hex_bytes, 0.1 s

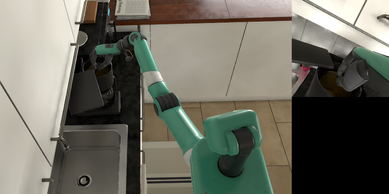R -281 1139 1106, -43 90 -8, -89 -42 16, 1, tips 22 47 153, 30 68 154, 5 69 154. Camera 2366, -2 78 62, 100 3 0

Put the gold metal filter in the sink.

800800800800800800FFF800800800800800800800800800
